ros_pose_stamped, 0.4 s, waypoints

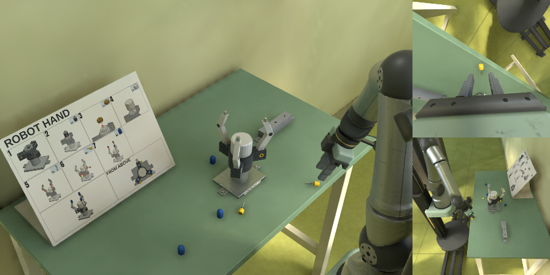R 322 -192 59, 26 22 -94, -65 76 0, 34. Base. Camera -166 775 1073, 53 -54 -65, -72 -70 0
pose: {position: {x: 0.3216, y: -0.1920, z: 0.0589}, orientation: {x: -0.342, y: 0.924, z: 0.058, w: 0.161}}
gripper: {position: 0.0340}
base: {forward: 0.0000, left: 0.0000, turn_left: 0.000}

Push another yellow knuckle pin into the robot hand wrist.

pose: {position: {x: 0.3198, y: -0.1923, z: 0.0500}, orientation: {x: -0.342, y: 0.924, z: 0.057, w: 0.160}}
base: {forward: -0.0001, left: 0.0006, turn_left: 0.000}
